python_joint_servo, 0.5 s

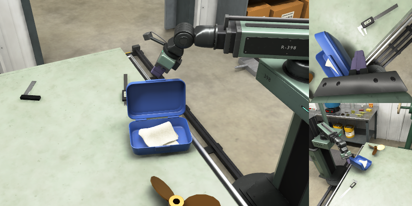R joints 30 10 10 -5 -61 -169, 487 -264 176, 39 -31 -87, -63 -78 0, 0. Torso joints 685. Camera 925 709 890, -31 -71 -63, -91 40 0
arm.servo_j([0.515, 0.010, 0.010, -0.094, -1.056, -2.953])
arm.gripper.move(0.000)
torso.move(0.685)

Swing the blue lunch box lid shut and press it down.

arm.servo_j([0.520, 0.012, 0.012, -0.086, -1.120, -2.946])
